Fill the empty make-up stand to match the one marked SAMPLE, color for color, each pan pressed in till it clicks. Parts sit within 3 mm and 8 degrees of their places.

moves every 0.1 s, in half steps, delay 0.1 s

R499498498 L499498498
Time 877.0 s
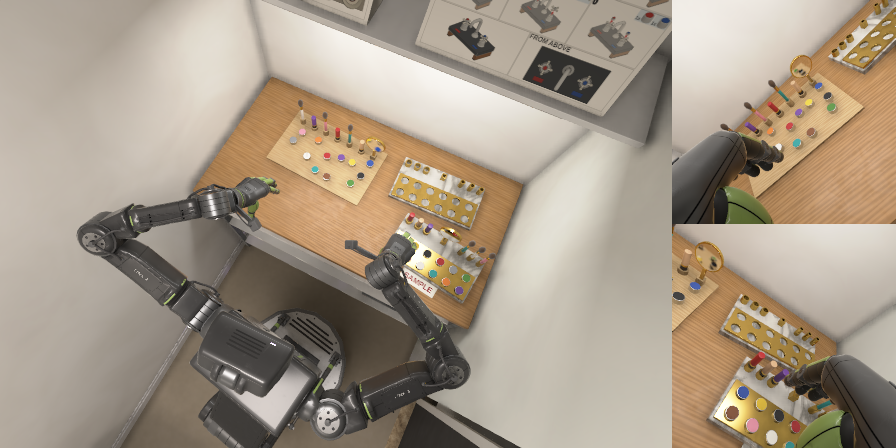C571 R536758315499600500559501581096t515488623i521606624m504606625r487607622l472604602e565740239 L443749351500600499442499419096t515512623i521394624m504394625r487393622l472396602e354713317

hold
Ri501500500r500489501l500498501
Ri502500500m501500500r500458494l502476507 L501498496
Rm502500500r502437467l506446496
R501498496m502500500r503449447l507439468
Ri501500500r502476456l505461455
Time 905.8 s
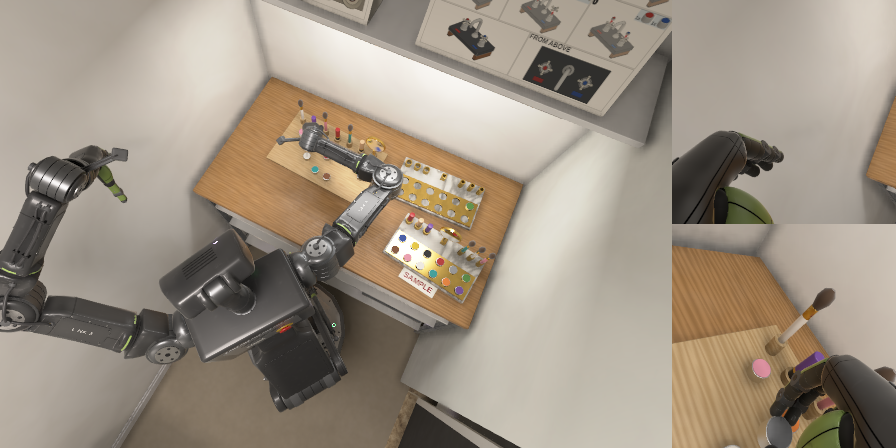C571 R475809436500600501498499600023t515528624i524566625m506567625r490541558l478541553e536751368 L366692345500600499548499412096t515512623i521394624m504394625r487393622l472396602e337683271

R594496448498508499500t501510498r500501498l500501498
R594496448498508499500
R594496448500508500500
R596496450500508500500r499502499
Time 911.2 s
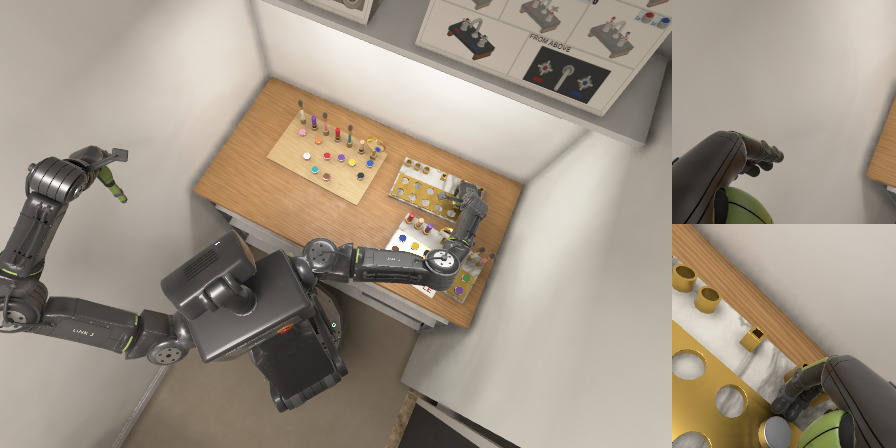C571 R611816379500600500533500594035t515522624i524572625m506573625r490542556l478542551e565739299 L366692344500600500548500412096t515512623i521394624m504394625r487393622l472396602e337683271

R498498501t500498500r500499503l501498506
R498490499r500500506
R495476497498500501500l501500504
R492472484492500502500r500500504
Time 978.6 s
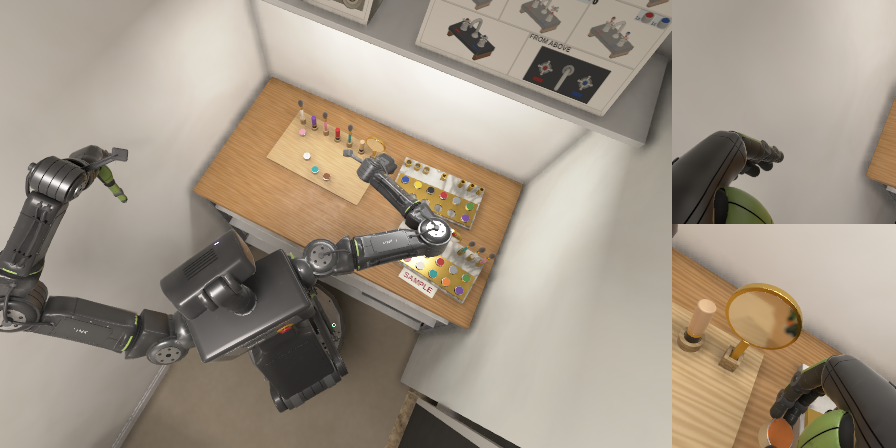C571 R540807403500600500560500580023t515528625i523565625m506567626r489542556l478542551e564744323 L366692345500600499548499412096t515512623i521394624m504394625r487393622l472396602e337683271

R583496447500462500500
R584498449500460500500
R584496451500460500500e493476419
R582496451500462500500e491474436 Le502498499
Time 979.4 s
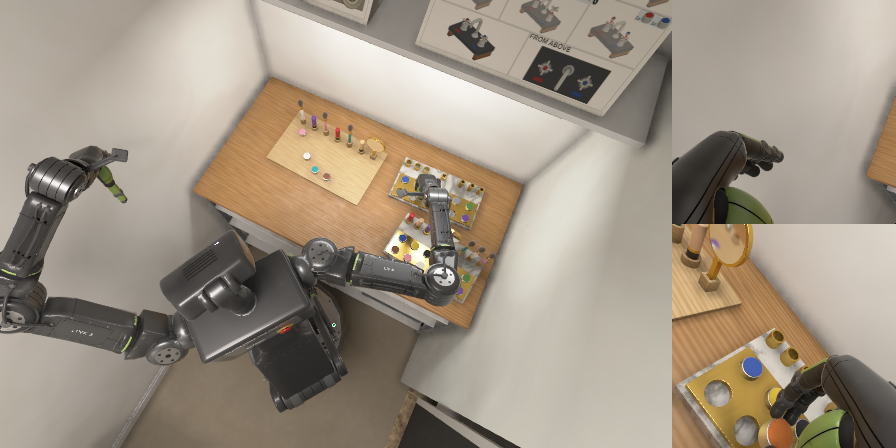C571 R576806382500600499509501600023t515528625i523565625m506567626r489542556l478542551e563735288 L366692344500600500548500412096t515512623i521394624m504394625r487393622l472396602e337683271

R584498457502462499500
R584500457500460500500
R582508460500468500500
R580518464502478499500
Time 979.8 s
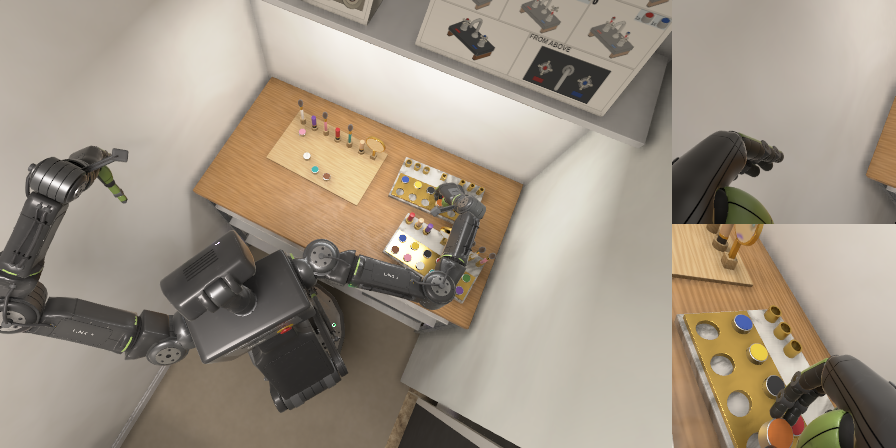C571 R594807372499600500482500598023t515528625i523565625m506567626r489542556l478542551e563746286 L366692344500600500548500412096t515512623i521394624m504394625r487393622l472396602e337683271

R557526473499488498500
R529528486
R509518496t499509498i500497499m500494498r500501500
Rt499507498i500498499
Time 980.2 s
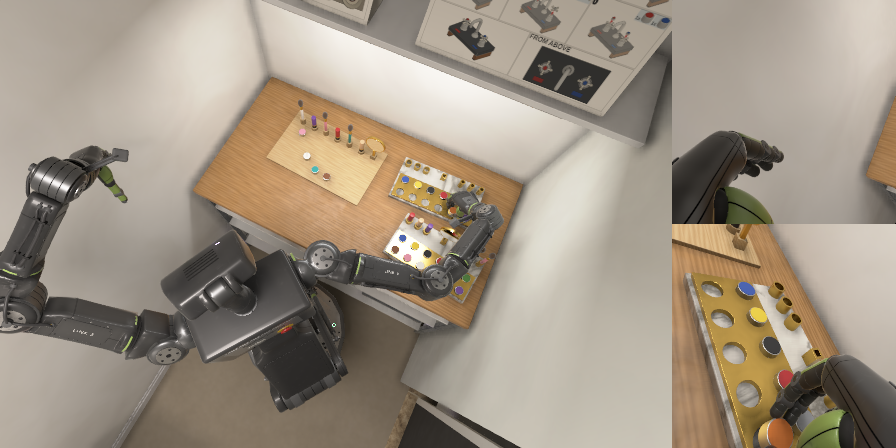C571 R605813368499600500475500597023t515528625i523565625m506567626r489542556l478542551e563753292 L366692344500600500548500412096t515512623i521394624m504394625r487393622l472396602e337683271

hold
hold
Rt500508498
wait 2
R497498503
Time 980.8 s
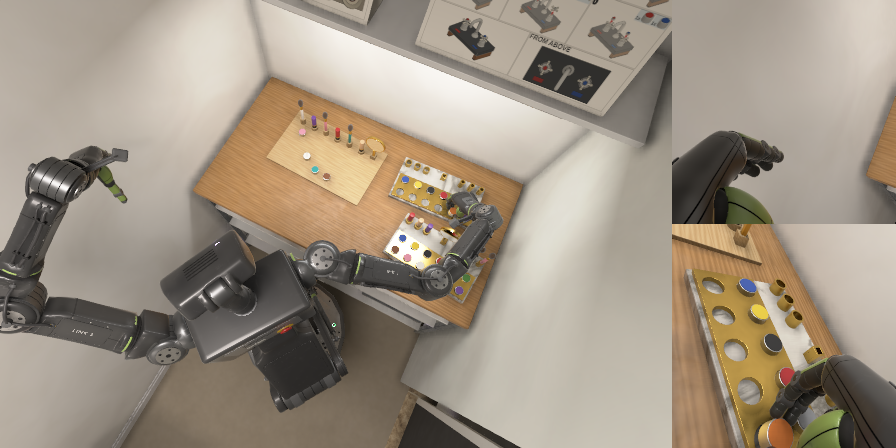C571 R605813368500600500475500597023t514527624i523564624m506567626r490543556l478542551e563753292 L366692344500600500548500412096t515512623i521394624m504394625r487393622l472396602e337683271

hold
hold
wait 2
R499500498
R499504498
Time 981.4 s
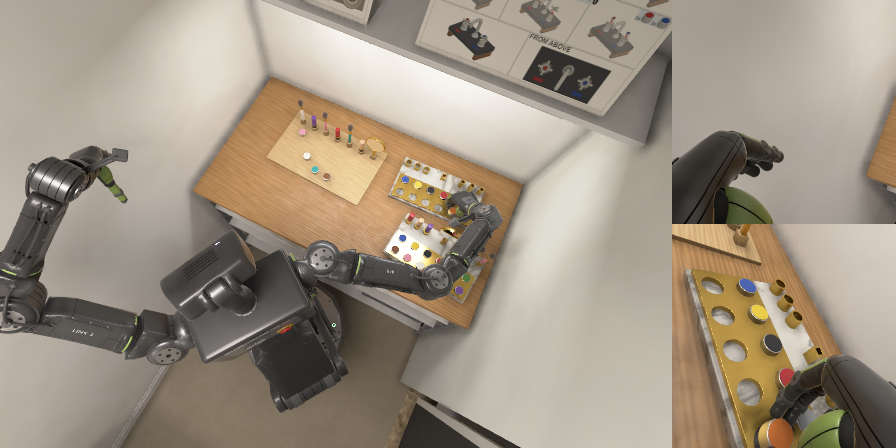C571 R605813368500600500475500597023t514527624i523564624m506567626r490543556l478542551e563753292 L366692344500600500548500412096t515512623i521394624m504394625r487393622l472396602e337683271

R499506498
R498508501
R498508501
R498506501
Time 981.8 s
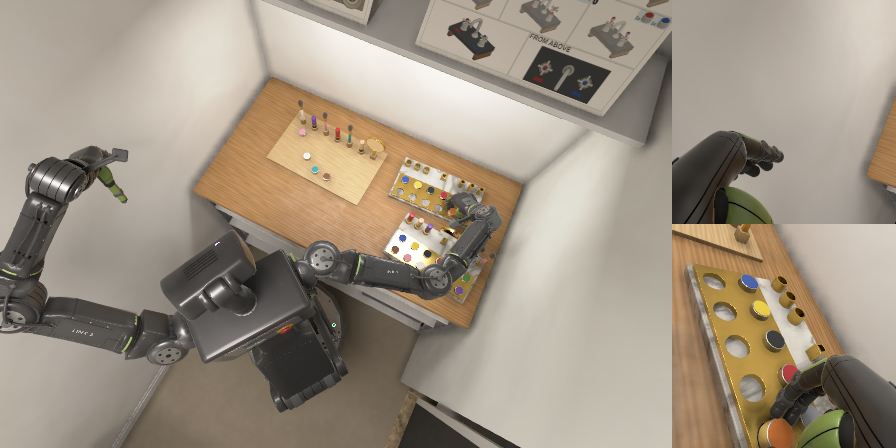C571 R605815368500600500475500597023t514527624i523564624m506567626r490543556l478542551e563754293 L366692344500600500548500412096t515512623i521394624m504394625r487393622l472396602e337683271

Rt501508498
hold
hold
Rt500505499i500499500m500497499
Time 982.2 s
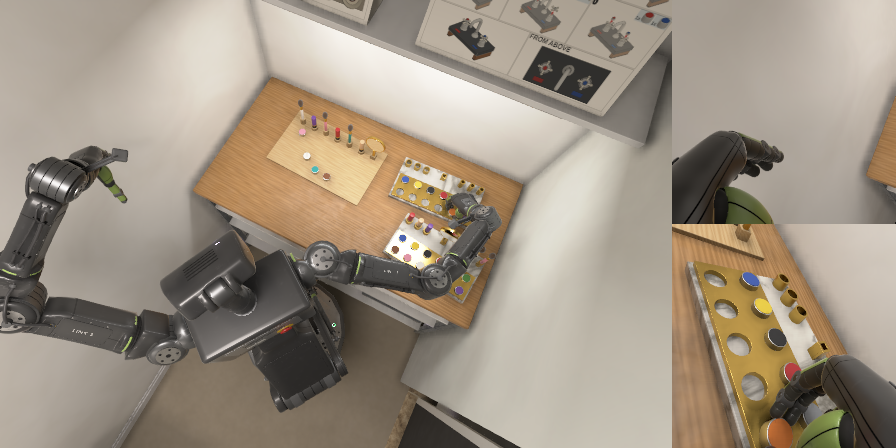C571 R605816368500600500475500597023t515527624i523564624m506567626r490543556l478542551e563755293 L366692344500600500548500412096t515512623i521394624m504394625r487393622l472396602e337683271

Rt500501500i500499500m500499500
Rt500498500i500502500m500502500
Rt500496500i500504500m500504500
Rt500492499i500509500m500508499r500499501l500499501
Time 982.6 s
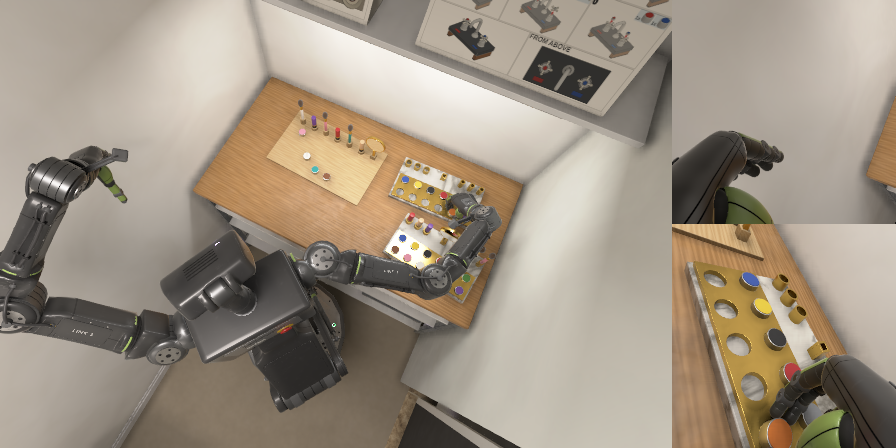C571 R605816368500600500475500597026t515525625i524565625m506568626r490543556l478542551e563755293 L366692344500600500548500412096t515512623i521394624m504394625r487393622l472396602e337683271

Rt500493500r500500503l500500503
Rt500496500m500504500r500499504l500499503
Rm500501500r501497505l501497504
R498492499i500501501r500498506l501498505
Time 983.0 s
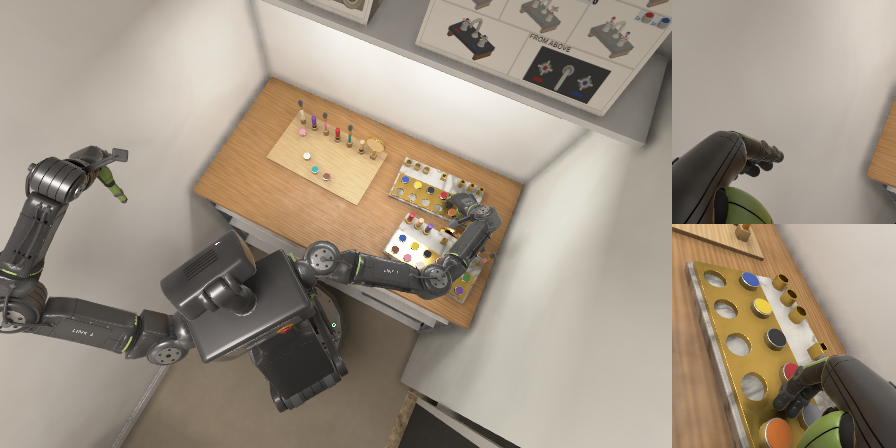C571 R605816368500600500475500597041t515519624i524574625m507575625r490542560l478541554e563755293 L366692344500600500548500412096t515512623i521394624m504394625r487393622l472396602e337683271

R499480496l500500503
R501474487494498500500r500501503l500501503
R506480469484498496500r500500502
R509492463482500494500
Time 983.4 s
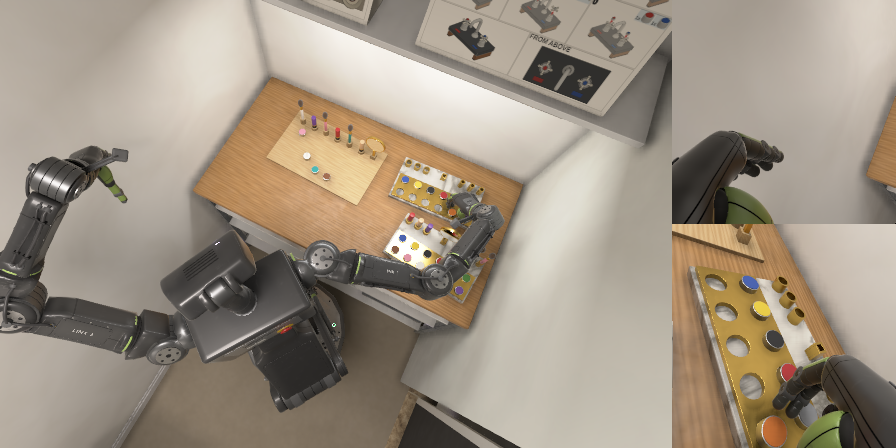C571 R606813366500600496474504597041t515519624i524575626m507575625r490540565l478540558e564753292 L366692344500600500548500412096t515512623i521394624m504394625r487393622l472396602e337683271

R505506474486500495500
R501514489
R499518498
R499522498i500501500
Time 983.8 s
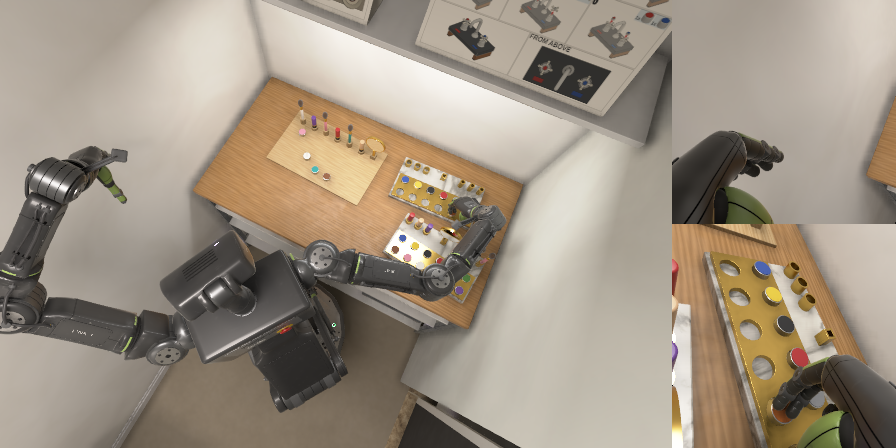C571 R607813361503599489474511596040t515519624i524573625m506574625r490540566l478540559e564750292 L366692344500600500548500412096t515512623i521394624m504394625r487393622l472396602e337683271

hold
Ri500503501
Ri501504501
Rm500503501
R501512496i501505502m500504502
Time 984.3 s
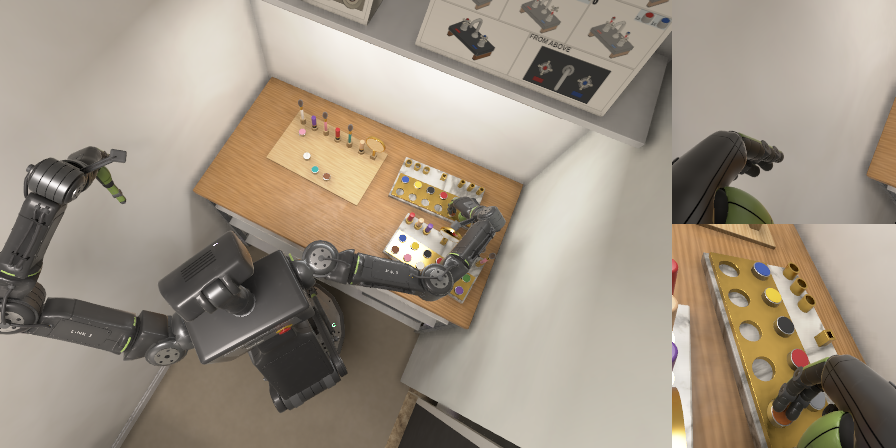C571 R607814361503600491474510596039t515519624i523572624m506573624r490540566l478540559e564751292 L366692344500600500548500412096t515512623i521394624m504394625r487393622l472396602e337683271

R501498496i501506502
R488488503m500504502
R457484524
R426480542500500500500i500500499m500500499
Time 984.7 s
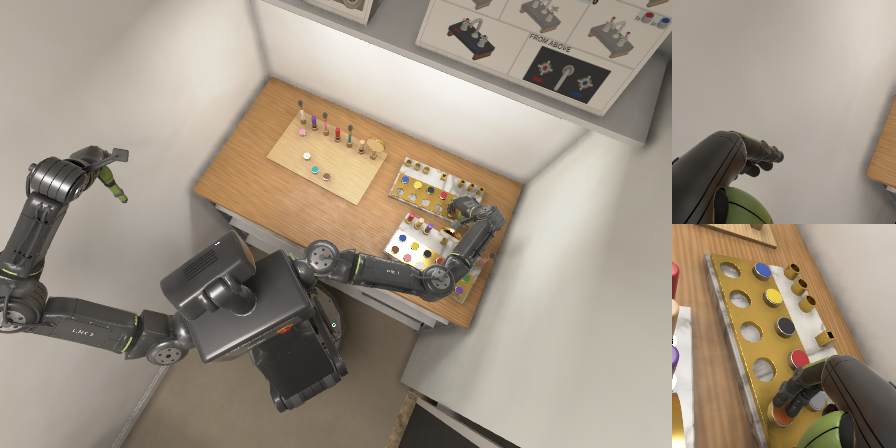C571 R606813362503599489474511596043t515519624i524577626m506577626r490540566l478540559e564750291 L367692345500600500548500412096t515512623i521394624m504394625r487393622l472396602e337683271

R410480551i499498499m500498499
R404482552502500499500i499497499
R402486553504500501500
R402488553i500499500
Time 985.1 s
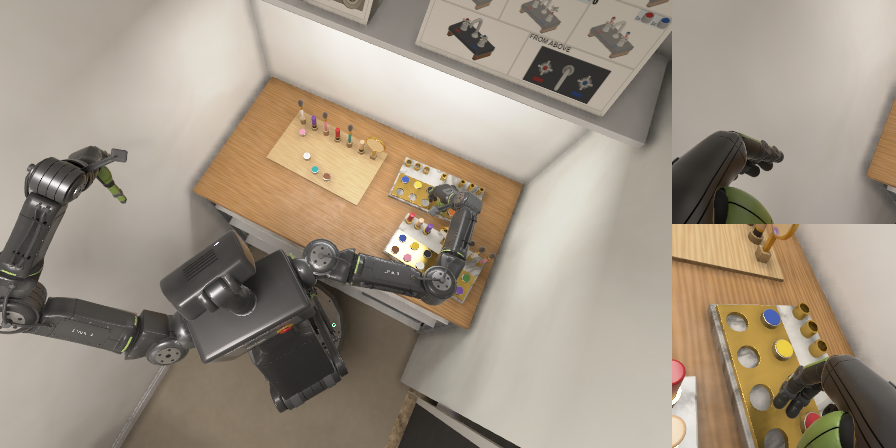C571 R587809373503599490474511596041t515519624i524575625m506575625r490540566l478540559e564746289 L366692344500600500548500412096t515512623i521394624m504394625r487393622l472396602e337683271

R404488550502500501500
R401486549502500501500
R401488547502500501500
R398492545504500501500
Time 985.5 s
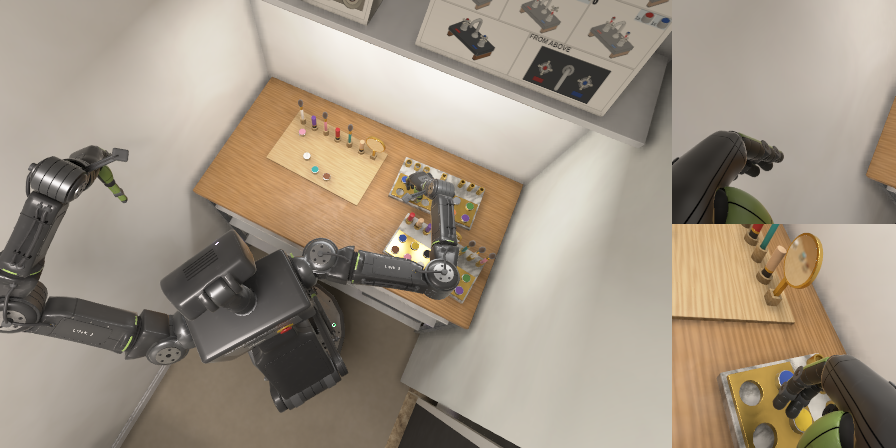C571 R566807384502600492474508596041t515519624i524575625m506575625r490540566l478540559e565741292 L366692345500600500548500412096t515512623i521394624m504394625r487393622l472396602e337683271

R398494544
R399496541502498501500
R399500541502498501500
R399504539504500501500
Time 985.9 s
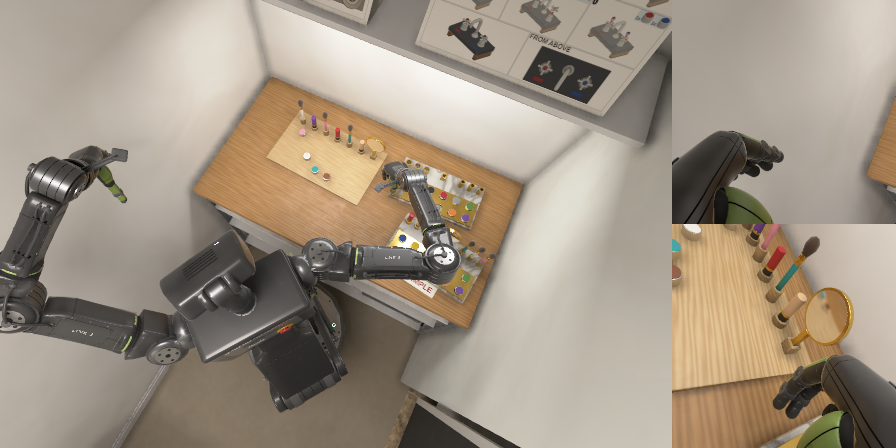C571 R545806394502600494473506596041t515519624i524575625m506575625r490540566l478540559e566736302 L366692345500600500548500412096t515512623i521394624m504394625r487393622l472396602e337683271

R396506538
R396506536504500501500e494514572
R395506534e490520573
R397506533504500501500
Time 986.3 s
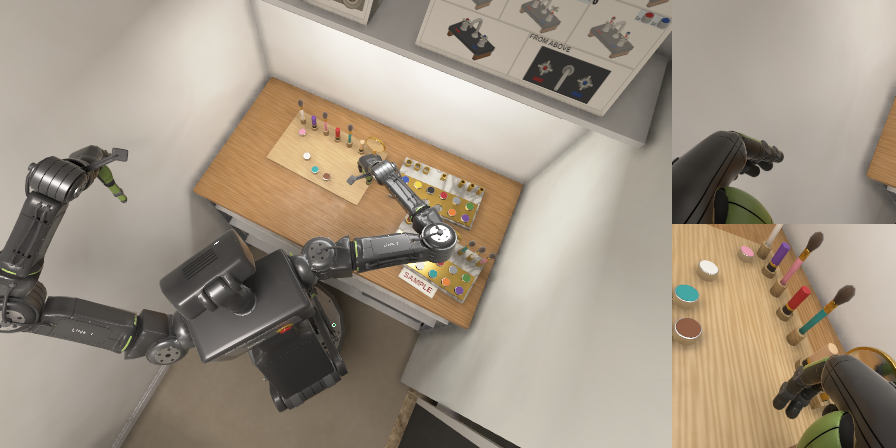C571 R522808403501600496473504596041t515519624i524575625m506575625r490540566l478540559e565737316 L366692345500600500548500412096t515512623i521394624m504394625r487393622l472396602e337682271

R397510531
R396506530504502501500
R394508528
R397508525502500501500
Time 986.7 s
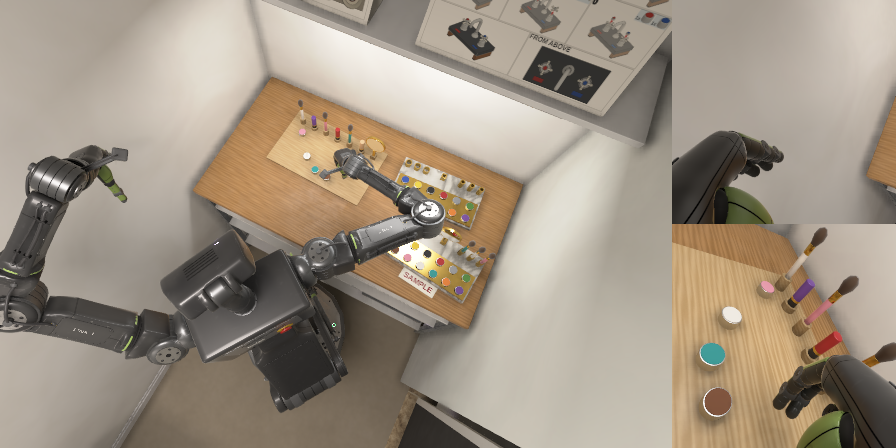C571 R500811410501600499473502596041t515519624i524575625m506575625r490540566l478540559e561740335 L366692345500600500548499412096t515512623i521394624m504394625r487393622l472396602e337683271

R400510522502500501500
R414510519502500501500
R441510511e464504551
R468508504e479500528
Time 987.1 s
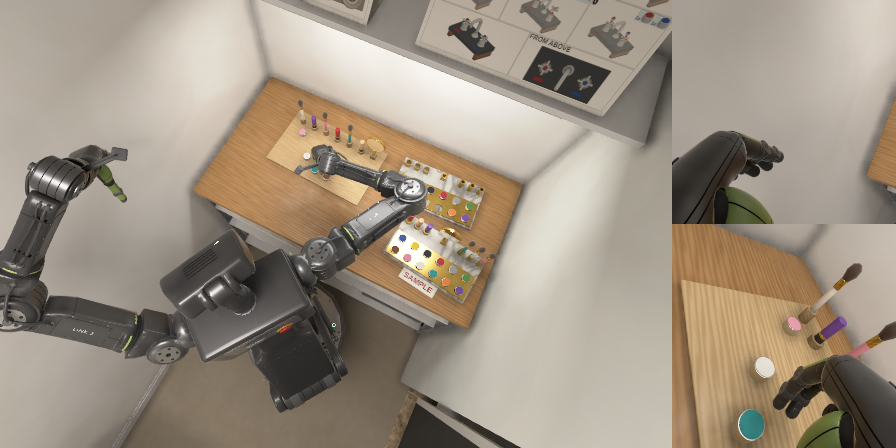C571 R480814416500600499473501596041t515519624i524575625m506575625r490540566l478540559e551743353 L366693345500600499548499412096t515512623i521394624m504394625r487393622l472396602e337683271

R487502499e491498513
hold
hold
hold
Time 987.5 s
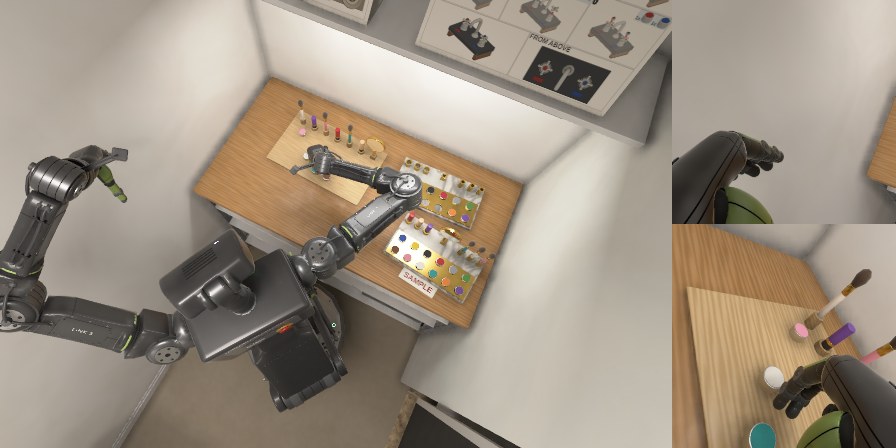C571 R478815416500600500473500596041t515519624i524575625m506575625r490540566l478540559e548743356 L366692345500600499548499412096t515512623i521394624m504394625r487393622l472396602e337683271

hold
hold
R499498496
hold
hold
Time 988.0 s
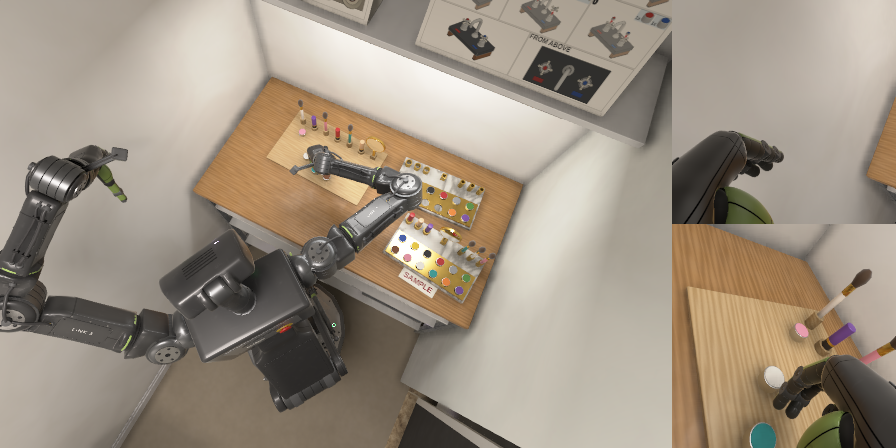C571 R478815416500600500473500596041t515519624i524575625m506575625r490540566l478540559e548743356 L366692345500600499548499412096t515512623i521394624m504394625r487393622l472396602e337683271

R497506488
R494516485502500499500
R493520487
R497516495
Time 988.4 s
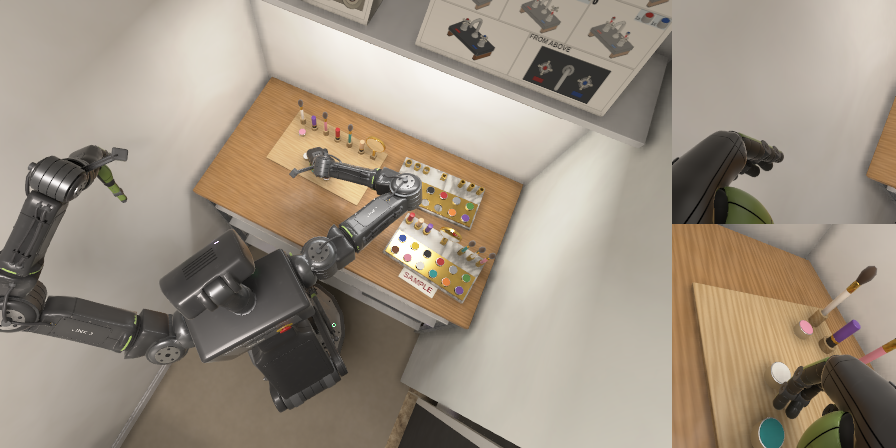C571 R477817414500600500473500596041t515519624i524575625m506575625r490540566l478540559e548743357 L366692345500600499548499412096t515512623i521394624m504394625r487393622l472396602e337683271

R499508498
hold
hold
hold
Rt500512500i500488500m500488500
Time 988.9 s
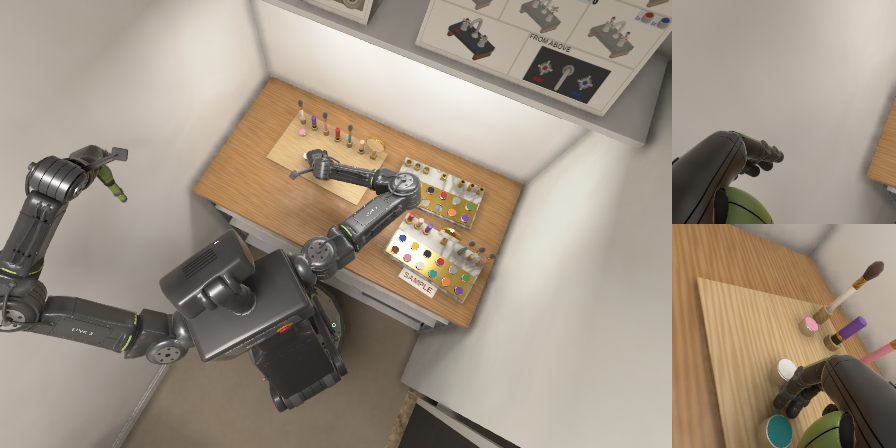C571 R477819414500600500473500596041t515519624i524575625m506575625r490540566l478540559e548744357 L366692345500600499548499412096t515512623i521394624m504394625r487393622l472396602e337683271

hold
Rt500508500i500492500m500492500
Rt501503499i500500499m500499499
Rt501508498i499499499m500497498r500500497l501500498
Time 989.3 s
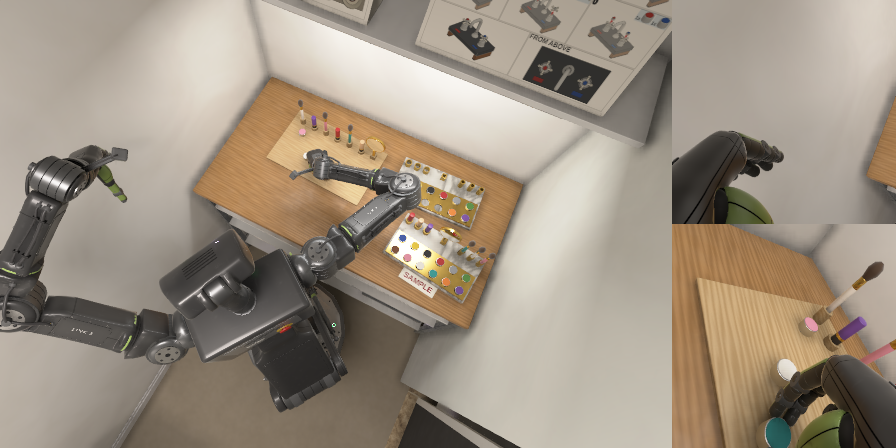C571 R477819414500600500473500596025t515526625i524565626m506566626r490540566l478540559e548744357 L366692345500600499548499412096t515512623i521394624m504394625r487393622l472396602e337683271

Rt501511497i499497499m500496498
R499490496i499496499m500495498r500500497l501501497
R501476496t500510498i500494499m500493498r500500497
R514458492500502500500l501500498
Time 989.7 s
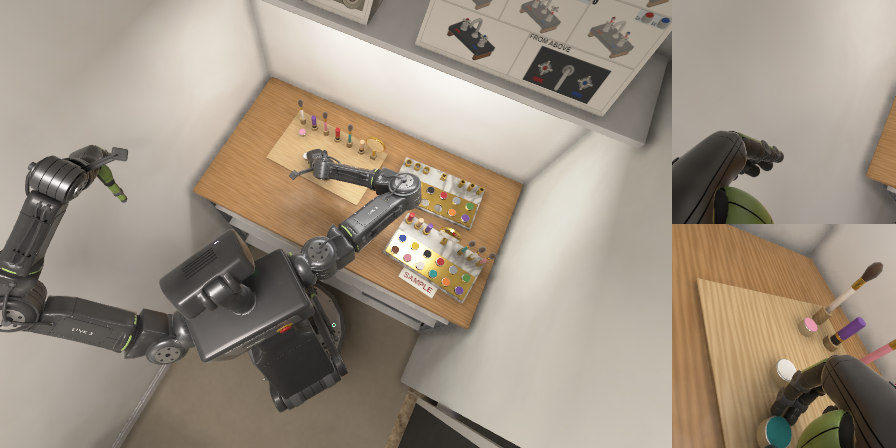C571 R477818414500600500473500596024t515528624i523566625m506567625r490540563l479540557e548744357 L366692345500600499548499412096t515512623i521394624m504394625r487393622l472396602e337683271

R538442486500506500500r500500497l500500498
R562444475500512500500t500511497r500500497l500500498
R584460467500518500500
R598480464500522500500r500501497l500501498
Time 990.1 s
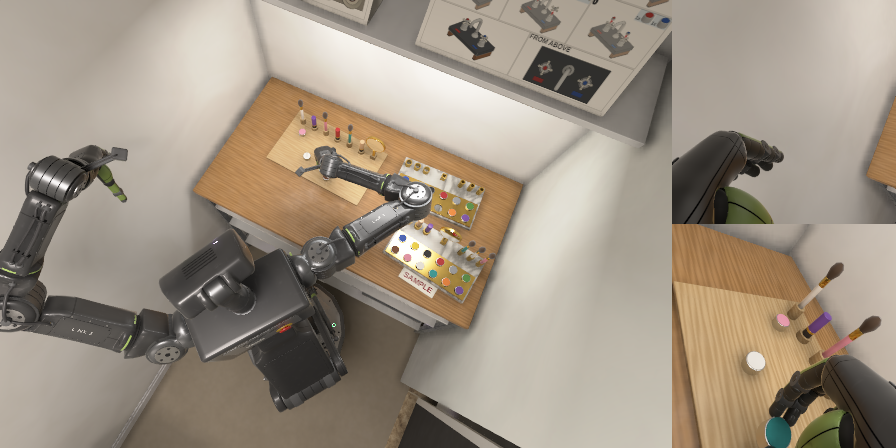C571 R487808411500600500479500598023t515527624i524565625m507566625r490540559l479540554e554741349 L366692345500600499548499412096t515512623i521394624m504394625r487393622l472396602e337683271

R600494465500524500500
R599500466500524500500e535496412
R600500463500524500500r500501499l500501498e527500408
R600500463500526500500
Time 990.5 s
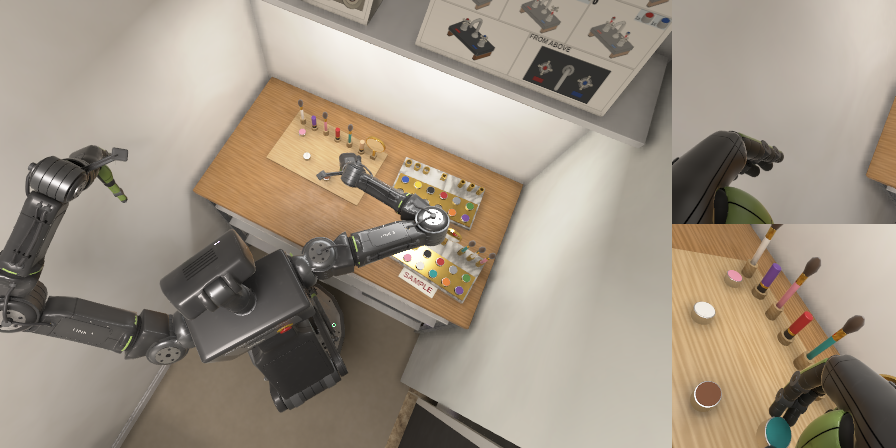C571 R509807403500600501497499600023t515527624i524565625m507566626r490541557l478541552e563740329 L366692345500600499548499412096t515512623i521394624m504394625r487393622l472396602e337683271

R600500463500524500500
R600502465499524498500r499501499
R600500465498526499500
R600500465498526501500
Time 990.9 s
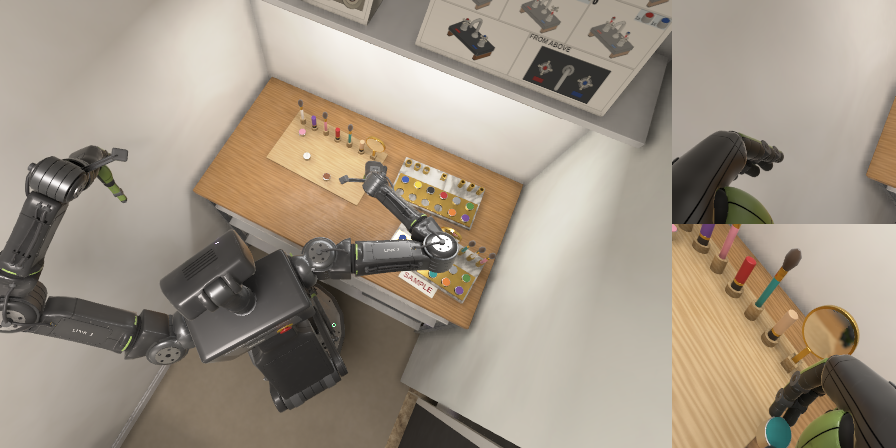C571 R531807395500600501516499599023t515527624i524565625m507566626r490542556l478542551e566738310 L366692345500600499548499412096t515512623i521394624m504394625r487393622l472396602e337683271

R600500465500524500500e497492433
R600502463500524500500e494496438
R598502464500524500500
R599500466499524498500
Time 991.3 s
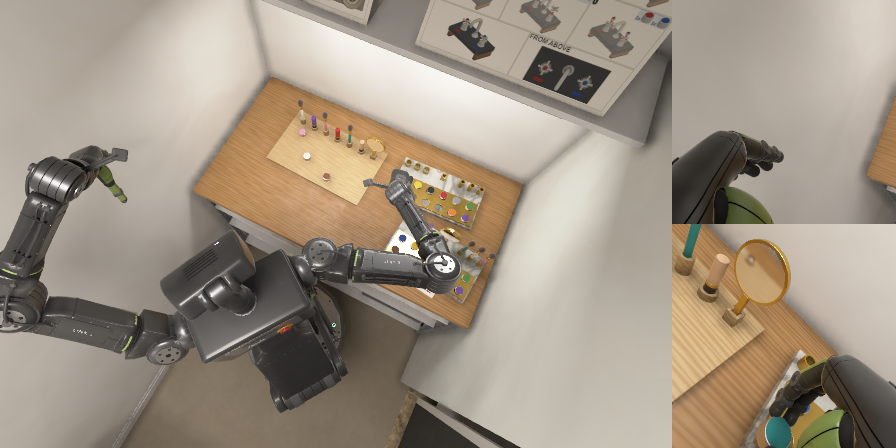C571 R553808387500600500534500594023t515527624i524565625m507566626r490542556l478542551e565735296 L366692345500600500548499412096t515512623i521394624m504394625r487393622l472396602e337683271

R599500466499524498500
R599502466500526500500
R599504466500526500500e495500472
R597506466499522498500
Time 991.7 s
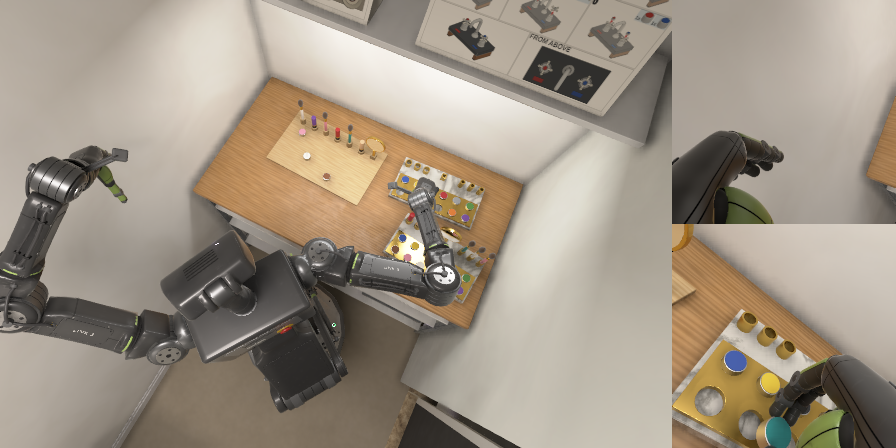C571 R575808380500600500551500586023t515527624i524565625m507566626r490542556l478542551e563733288 L366692344500600500548500412096t515512623i521394624m504394625r487393622l472396602e337683271

R591510470499516498500
R570516475500512500500
R543518484
R519514493
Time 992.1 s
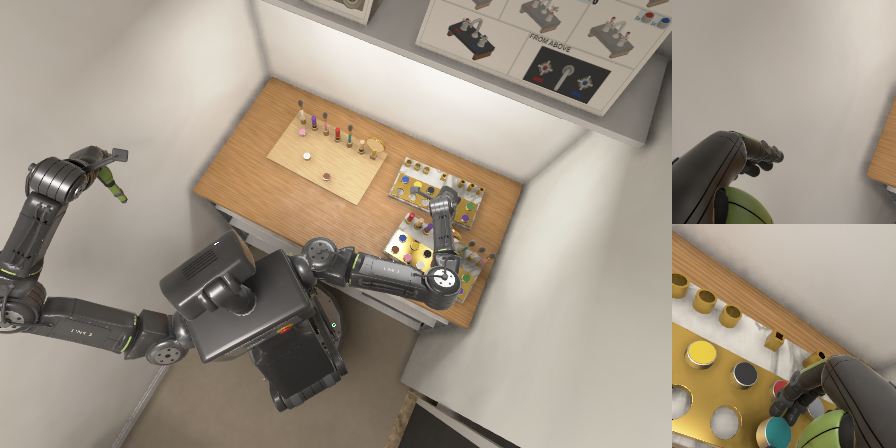C571 R592812373500600500560500580023t515527624i524565625m507566626r490542556l478542551e563733285 L366692344500600500548499412096t515512623i521394624m504394625r487393622l472396602e337682271

R506504498
R498500501
hold
hold
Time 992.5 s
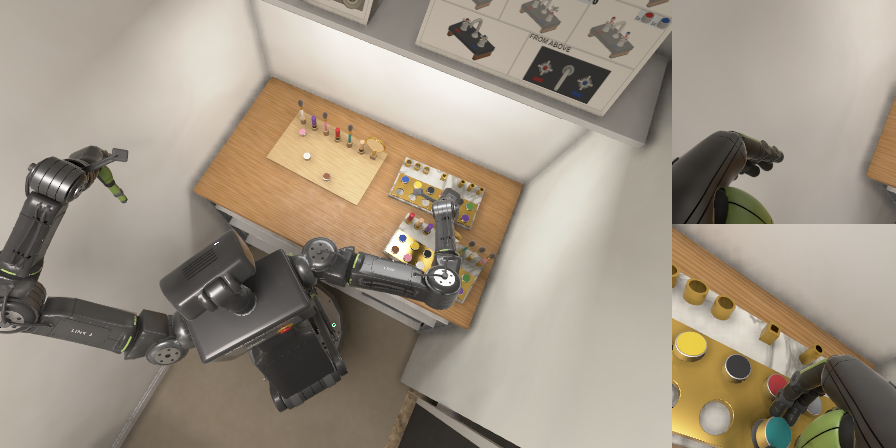C571 R594813373500600500560500580023t515527624i524565625m507566626r490542556l478542551e563733286 L366692344500600500548500412096t515512623i521394624m504394625r487393622l472396602e337682271

hold
hold
R497496503
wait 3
R498500499
R498502501
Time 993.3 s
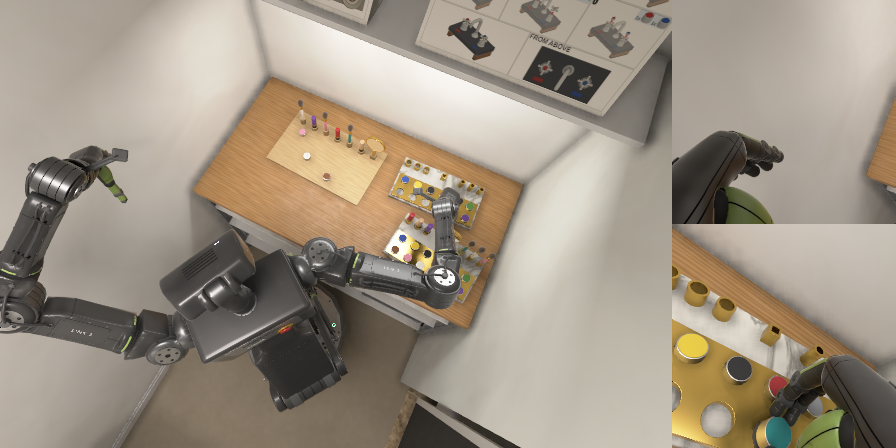C571 R594813373500600500560500580023t515527624i524565625m507566626r490542556l478542551e563733286 L366692344500600500548500412096t515512623i521394624m504394625r487393622l472396602e337682271

R498504501
R498506501
R498506501
R498506501
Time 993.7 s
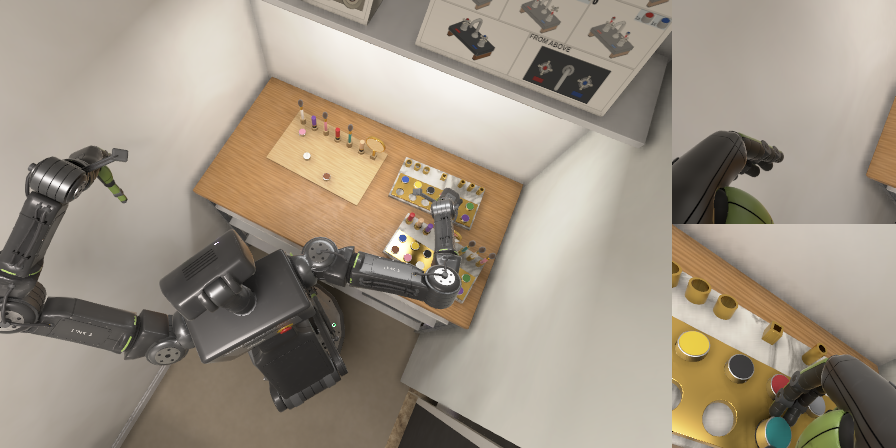C571 R594815373500600500560500580023t515527624i524565625m507566626r490542556l478542551e563734287 L366692344500600500548500412096t515512623i521394624m504394625r487393622l472396602e337682271

R498506499
hold
hold
hold
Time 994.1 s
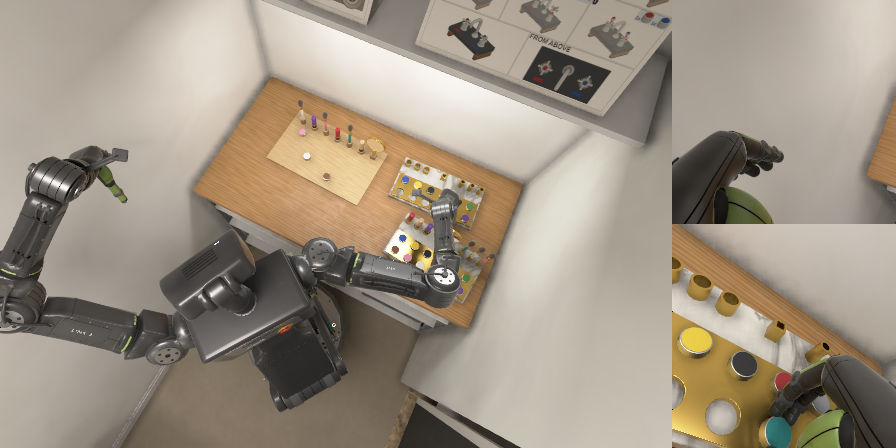C571 R594816374500600500560500580023t515528624i524565625m507566626r490542556l478542551e563735287 L366692345500600500548500412096t515512623i521394624m504394625r487393622l472396602e337682271

Rt500505499i499498499m500497499
Rt500499500i500499500m500499500
Rt500498500i500502500m500502500
Rt500496500i500504500m500504500
Rt500492500i500509500m500509500r500499502l500499501
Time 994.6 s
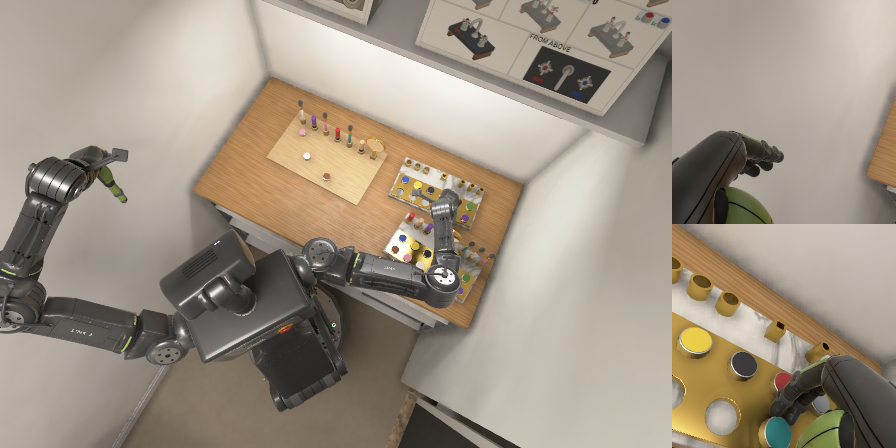C571 R594816374500600500560500580026t515526624i524566625m507567626r490542556l478542551e563735287 L366692344500600500548500412096t515512623i521394624m504394625r487393622l472396602e337682271

Rt500494500r501497503l501497503
Rm500504500r500499506l501498506
Rr500499504l500499503
Rr500500503l500500502
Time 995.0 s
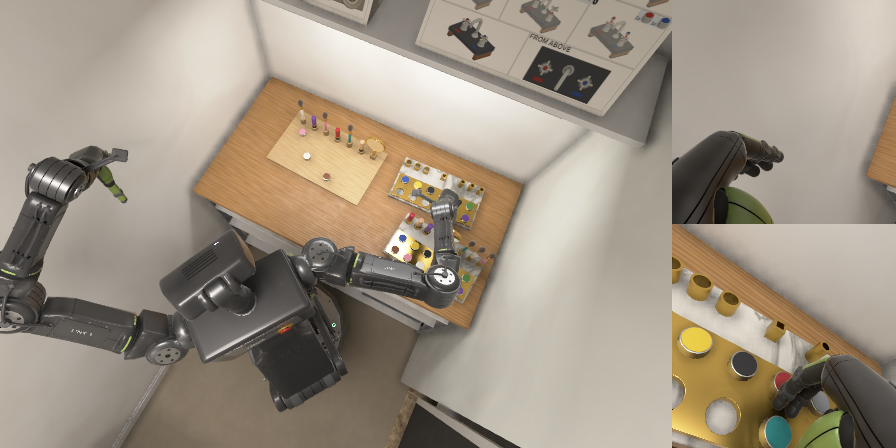C571 R594816373500600500560500580041t515519624i524575625m507575626r490540559l479540554e563735287 L366692344500600500548500412096t515512623i521394624m504394625r487393622l472396602e337682271

Rr500500502l500500502
R498490499r500500502
R495476497498500501500r500500502
R488472487493500506500r500500502l500500502
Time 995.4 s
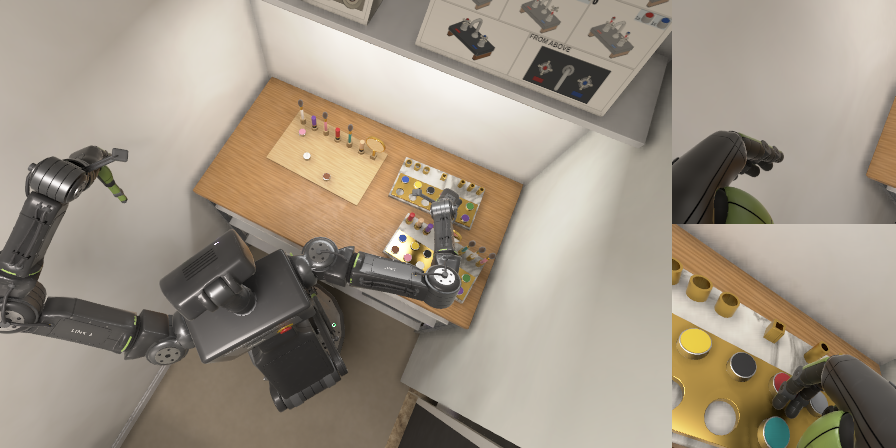C571 R594815373500600500560500580041t515519624i524575625m507575626r490540563l478540557e563735287 L366692345500600500548500412096t515512623i521394624m504394625r487393622l472396602e337682271

R477480475486498510500r500500502e496476491
R474494474486498510500r500500502e497486495
R483508484491500506500l501500501e499490504
R492516492e501504504
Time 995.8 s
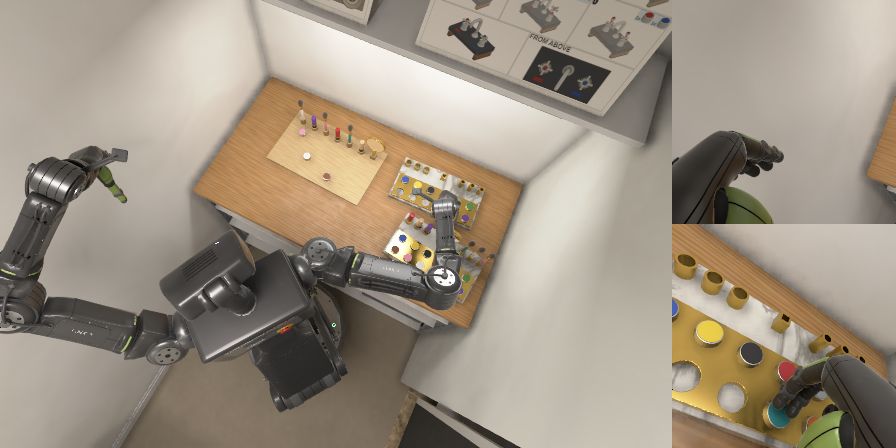C571 R590812368494599492559510580041t515519624i524575625m507575626r490540566l478540559e562730285 L366692344500600500548499412096t515512623i521394624m504394625r487393622l472396602e337682271

R496518499499500502500e503510505
R495520497
Ri500501500
hold
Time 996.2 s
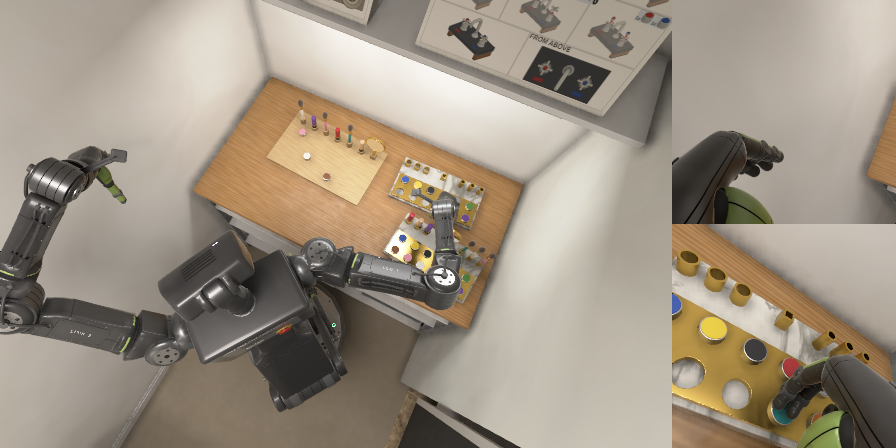C571 R589813369494600493560509580040t515519624i524574625m506574625r490540566l479540559e563730286 L366692344500600500548500412096t515512623i521394624m504394625r487393622l472396602e337682271

Rm500501501
Ri500501501
R497510497
R497496495
R480482503m500501501
R454468521498496501500
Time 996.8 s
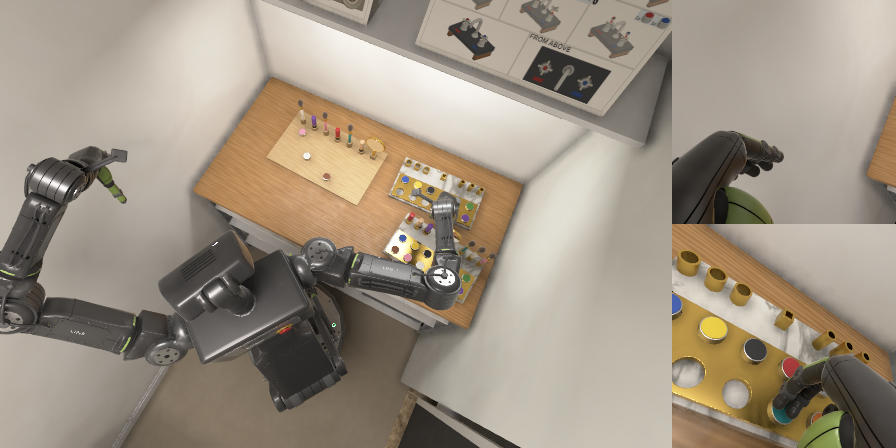C571 R589813368493599492559510580042t515519624i524576626m506575626r490540566l479540559e562730286 L366692344500600500548500412096t515512623i521394624m504394625r487393622l472396602e337682271

R428460533499494498500i500499500
R411462540501492498500
R406470543502490499500m500499499e505500526
R405480546502490499500e508510531
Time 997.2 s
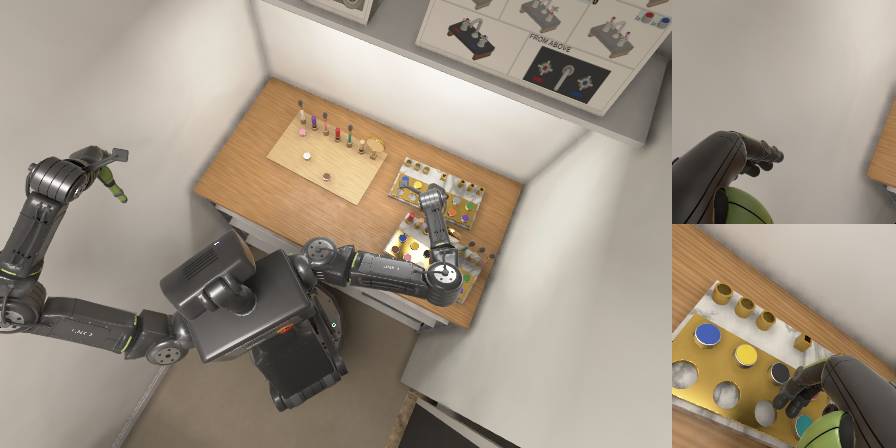C571 R576806374494599491556510582041t515519624i524575626m506575626r490540566l479540559e563727288 L366692344500600500548500412096t515512623i521394624m504394625r487393622l472396602e337682271

R405488546504490499500e509518543
R405494546504490499500
R405502546502490499500
R402506544502490499500
